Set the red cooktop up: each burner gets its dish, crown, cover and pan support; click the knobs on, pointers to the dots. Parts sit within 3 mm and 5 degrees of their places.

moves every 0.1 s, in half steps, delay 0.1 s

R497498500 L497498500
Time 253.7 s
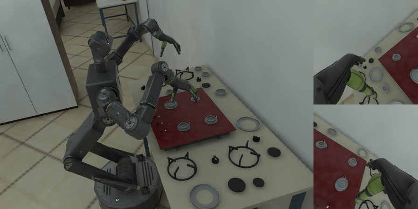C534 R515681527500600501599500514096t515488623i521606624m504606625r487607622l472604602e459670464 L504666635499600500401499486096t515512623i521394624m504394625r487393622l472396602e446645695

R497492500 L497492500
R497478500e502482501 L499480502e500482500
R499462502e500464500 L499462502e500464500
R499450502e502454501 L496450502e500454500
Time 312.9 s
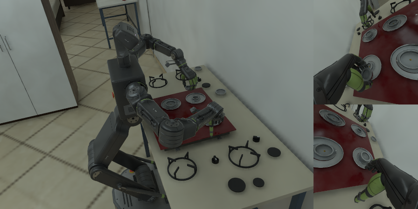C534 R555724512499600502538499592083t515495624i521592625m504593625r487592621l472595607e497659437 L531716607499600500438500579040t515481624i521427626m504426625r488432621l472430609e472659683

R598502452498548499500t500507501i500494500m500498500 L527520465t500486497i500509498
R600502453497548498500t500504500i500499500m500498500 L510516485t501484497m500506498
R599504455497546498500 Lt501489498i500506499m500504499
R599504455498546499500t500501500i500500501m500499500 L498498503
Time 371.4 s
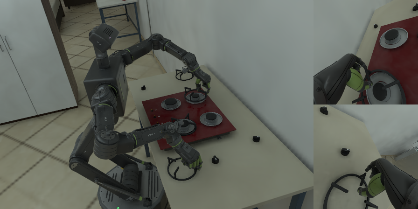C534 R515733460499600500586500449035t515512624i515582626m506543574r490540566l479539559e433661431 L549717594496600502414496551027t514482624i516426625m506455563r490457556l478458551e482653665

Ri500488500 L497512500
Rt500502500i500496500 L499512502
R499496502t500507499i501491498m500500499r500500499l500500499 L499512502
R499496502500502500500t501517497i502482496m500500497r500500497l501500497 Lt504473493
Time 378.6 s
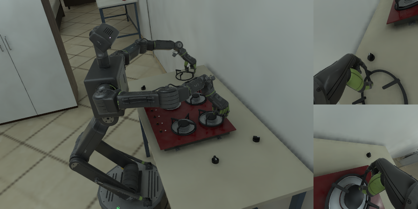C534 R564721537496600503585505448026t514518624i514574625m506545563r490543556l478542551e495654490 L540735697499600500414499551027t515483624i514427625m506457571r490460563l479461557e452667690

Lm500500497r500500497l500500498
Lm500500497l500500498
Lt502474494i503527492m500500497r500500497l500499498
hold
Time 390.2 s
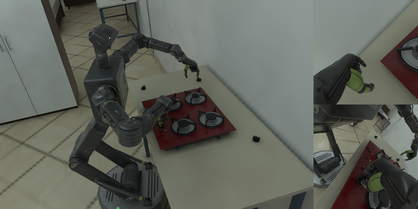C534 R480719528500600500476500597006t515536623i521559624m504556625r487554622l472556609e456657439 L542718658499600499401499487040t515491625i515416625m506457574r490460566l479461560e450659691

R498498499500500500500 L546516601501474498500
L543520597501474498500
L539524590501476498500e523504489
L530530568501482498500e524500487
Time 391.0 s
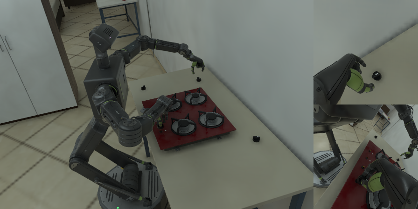C534 R480719528500600500476500597006t515536623i521559624m504556625r487554622l472556609e456657439 L553727683500600500406499465040t515491625i515416625m506457574r490460566l479461560e456661688

hold
hold
hold
Rt498518493m501489495
R498500496 L498496496
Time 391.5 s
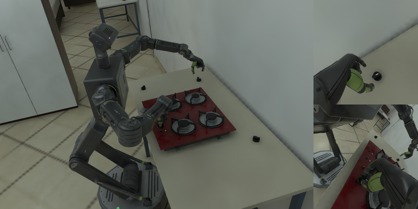C534 R480719528500600500476500597006t515536623i521559624m504556625r487554622l472556609e456657439 L553727683500600500406500465040t515491625i515416625m506457574r490460566l479461560e456661688

R499500494 L499494494
hold
hold
hold
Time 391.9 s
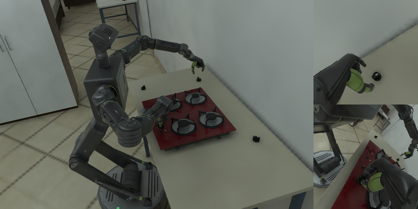C534 R480719527500600500476500597006t515536623i521558624m504556626r487554622l472556609e455657439 L553727683500600500406500465040t515491625i515416625m506457574r490460566l479461560e456661688

hold
Lt500502500i500497500m500500504r500500501
L497498498t500508501i502490501m499498521r500504511l501501504
Lt500516500i504483500m498478542r498489540l501500525
Lt500518498i505483498m498445544r497460553l497476546
Li504489498m499446529r497434540l492442539
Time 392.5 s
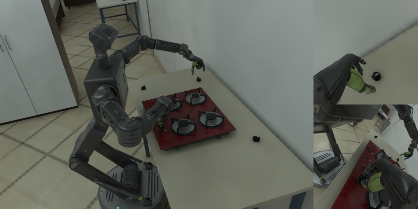C534 R480719527500600500476500597006t515536623i521558624m504556626r487554622l472556609e455657439 L553727682500600500406500465074t515506625i519399625m504436617r488451606l479461587e456661688

Lm500463509r499451517l492437516
Lm500482500r501474501l496462498
Lt500501500r500488498l500486495
Lr500492498l500494497
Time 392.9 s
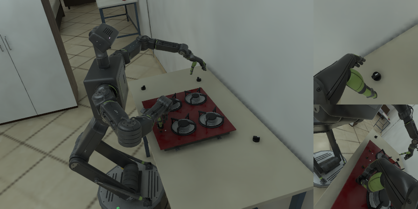C534 R480719527500600500476500597006t515536623i521558624m504556626r487554622l472556609e455657439 L553727682500600500406500465096t515512623i521394624m504395626r488398623l472400605e456661688

hold
R498500499500498500500t499516494m500489494 L498500499t500489501i500505501m500506500r500505500l500503502
R494508501500486500500t499514495i500492496 L503512492500502500500i500512501m500512500r500512500l501509504
R492516501502478501500t499513496i500492497m500490495 L506526485t500486501i500515501m500512500r500512500
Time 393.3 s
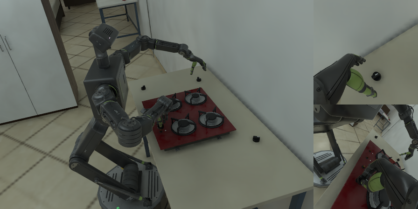C534 R479720528500600500469500595007t514535624i521558624m504556625r487554622l472556609e456657439 L553729682500600500406500466085t515502624i521403625m504402625r487403622l472403606e457662688

R493518500502484501500t499512496i500494497 L504522488500502500500t500488500i500512500m500512500r500511500l500507503
R496516499500494500500i500495498m501492496 Lt500487500i500512500m500512500r500512500l500511503
R498510499t499512496 L497500498t500487500i500512500m500512500r500512500l500519502
R498506499 L496500499t500488500i500512500m500512500r500512500
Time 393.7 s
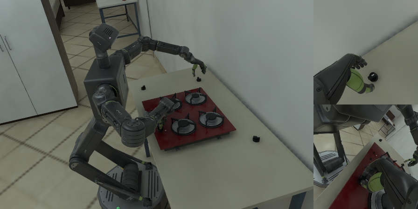C534 R479723528499600500465499594007t514534624i521558623m504555625r487554622l472556609e458659440 L554732680500600500406500467058t515489624i521417625m504415625r488415622l472416609e458663687

R500504500 L498502499t500490500i500512500m500512500r500512500l500512500
R500504500 Lt500491500i500512500m500512500r500512500l500511500
R498506499t499511497i499496499m501493497 L498500499t500491500i500512500m500512500r500512500l500505500
R498508499 L498502499t500491500i500505500m500505500r500505500l500505500
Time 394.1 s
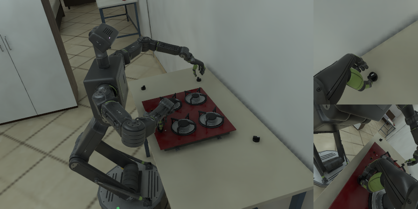C534 R479724528499600500465499594007t515534624i521557623m504555625r487554622l472556609e459659441 L554732681500600500406500467031t515477625i521432626m504430626r487430622l472431609e458663687

R498512499 L498504499t500497500i500504500m500505500r500505500
R498514499 L498506499t500496500m500503500l500503500
R500514497t501515495i500498499m500497499 L500516500t500497499i500504499
R500514497 L501526498t500499500i500501500m500501500
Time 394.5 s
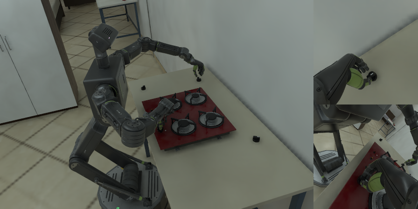C534 R479724528500600500465500594007t515533624i520557623m505554624r487554622l472556609e459659441 L554735681500600500406500467020t515471624i521436625m504435625r488435622l472434609e459664687

L501524498t500499500m500501500
L498514499t500497500i500504500m500505500r500505500l500505500
Rt501512496i500495499m500494498 L497506498t500495500i500505500
Li500505500m500506500r500506500l500505500
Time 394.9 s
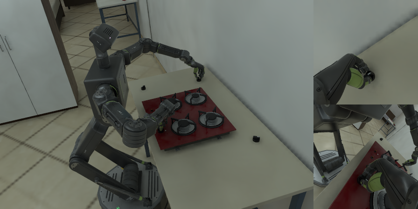C534 R479726528499600500465499594007t516536623i521560624m504556625r487554622l472556609e459660441 L554739681500600500406500467014t515468624i521440625m504439626r487439622l472438609e459665687

Lt500496500i500505500m500506500r500506500l501505500
L498496499t500498500i500506500m500506500r500506500l501505500
Li500502499m500501499r500506500l500506500
Lt501490497i500503498m500501498l500504500
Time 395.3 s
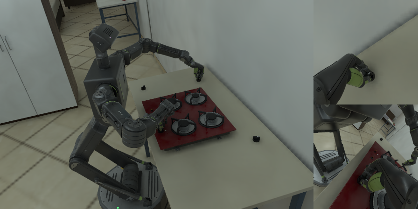C534 R479726528499600500465499594007t516536624i521559625m504556625r487554622l472556609e459660441 L554739681500600500406500467009t515468625i521444626m504444626r487446622l472444609e459665687

Lt501484494i500505497m500502498
Rt500511497i500494498m500493497 Lt501483494i499507497m500504498
Li499509497m500505498
Lt501487496i499510497m500506498
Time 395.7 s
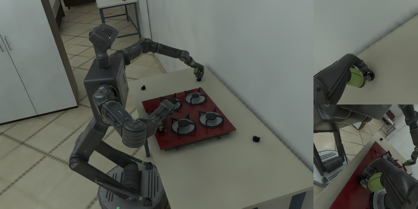C534 R479726528499600500465499594007t516535624i521559625m504556625r487554622l472556609e459660441 L554739681500600500406500467007t515464624i521442625m504442625r487448622l472446609e459666686

hold
hold
hold
hold
R497498498500494500500
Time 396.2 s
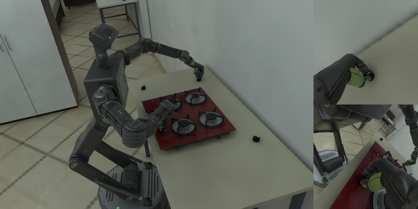C534 R479726528499600500465499594007t516535624i521559625m504556625r487554622l472556609e459660441 L554739681500600500406500467007t515465624i521443626m504443626r487448622l472446609e459666686

R497496498500488500500
hold
hold
R497502498
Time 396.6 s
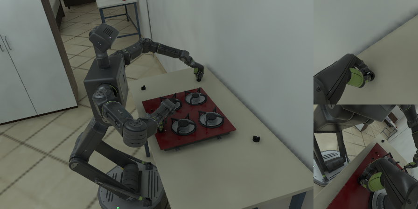C534 R479726528499600500460499592007t516535624i521559625m504556625r487554622l472556609e460660441 L554739681500600500406500467007t515465624i521443626m504443626r487448622l472446609e459666686

R497506498
R497510498
R497512498
R497516498
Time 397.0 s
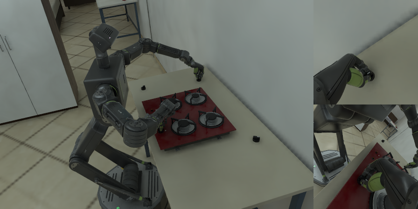C534 R479727528499600500460499592007t516535624i521559624m504556625r487554622l472556609e460660441 L554739681500600500406500467007t515465624i521443626m504443626r487448622l472446609e459665686

R497520498
R498522496t501514495i500497499m500496499
R497524498
hold
R498524496
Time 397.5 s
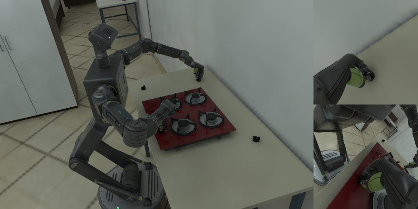C534 R479727528500600500460500592007t516535624i521558624m504555624r487554622l472556609e461660442 L554739681500600500406500467007t515465624i521443626m504443626r487448622l472446609e459666686

hold
hold
R498516496e500500500
R498508496
R497502498
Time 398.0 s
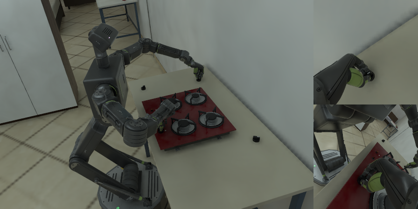C534 R479727528499600500460500591007t516535624i521559624m504556625r487554622l472556609e461660442 L554739681500600500406500467007t515465624i521443626m504443626r487448622l472446609e459665686

R497496498
R497494498 Lt500486495
R497494498
hold
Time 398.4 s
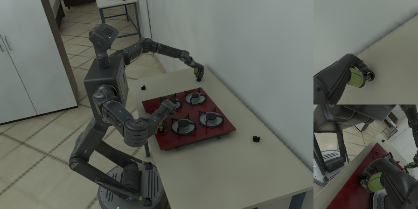C534 R479727528499600500460499592007t516536624i521560625m503556626r487554622l472556609e460660442 L554739681500600500406500467007t515465624i521443626m504443626r487448622l472446609e459665686

Rt500512496i500495498m501494497
hold
Rt500513496i500493498m501492497r500499500l500498500
R496494499t500510497i500495499m500494498l500499500
Rt500503499i500498499m500498499 L496488495
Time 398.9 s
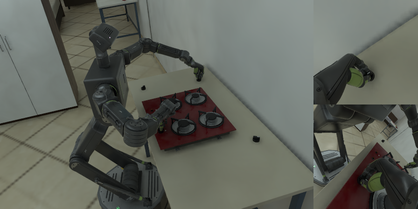C534 R479727528499600500460499592007t516535624i521559625m504556626r487553622l472555609e460660441 L554739681500600500406500467007t515465624i521443626m504443626r487448622l472446609e459665686

R497490498t500499500i500502500m500501500r500502500l500502500 L494476491
R497482498t500497500i500504500m500504500r500504500l500505500 L489462475
R501472496t500496499i500505500m500505499r500506500l500506500 L481454457
R512464484500506500500t500497500i500503500m500505500r500506500l500506500 L475446435
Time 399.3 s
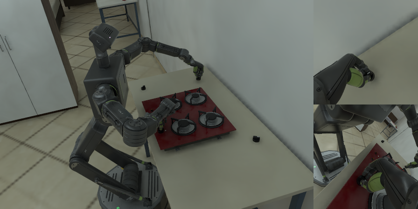C534 R479723528499600500460499592014t516532624i521563625m504560626r487557622l472560609e459659441 L552732676500600500406500467007t515465624i521443626m504443626r487448622l472446609e457663688

R525458469500516500500i500499500m500505499r500508500l500507500 L469446419
R546464447501526498500i500499501m500503500 L465448411e498480499
R562476431500536500500 L465456411e505480496
R571484421500540500500t500499500r500501500 L470472425
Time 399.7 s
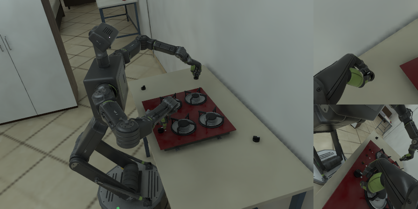C534 R491716515499600501481499598018t516530624i521563626m504564625r487565622l472566609e451657436 L544721655500600500406500467007t515465624i521443626m504443626r487448622l472446609e456659688

R575490416500542500500 L476488444
R576494414498544499500 L488494469
R575500416498544499500e480498493 L495498489
R573506419498542499500e488496496
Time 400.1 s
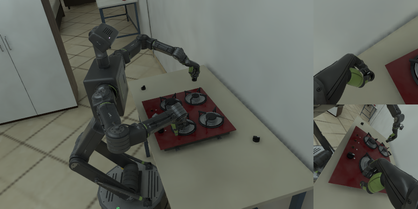C534 R505715499499600501510499600019t516530624i521563626m504564626r487565622l472566609e444658434 L542720650500600500406500467007t515465624i521443626m504443626r487448622l472446609e457659688

R568510426498538499500
R553516440498530499500
R536520460498522499500
R517514480
